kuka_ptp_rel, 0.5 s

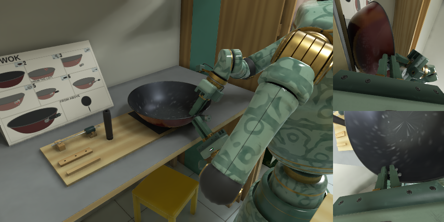R joints 58 -4 -76 109 67 -115 -45, 370 157 98, 35 39 -85, 0 -91 -42, 8. L joints 26 45 -93 103 31 113 -10, 349 171 77, 81 -19 56, -57 -2 82, 8. Torso joints 286. Base. Camera 24 830 537, 49 -71 -50, -82 -57 1

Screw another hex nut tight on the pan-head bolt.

R: PTP_REL {A1 -0.05, A2 0.03, A3 -0.04, A4 -0.01, A5 -0.08, A6 0.08, A7 -0.04}
R: GRIP(6.5)
L: PTP_REL {A1 6.43, A2 -1.24, A3 -8.33, A4 -1.09, A5 -0.34, A6 6.79, A7 27.55}
L: GRIP(12.2)
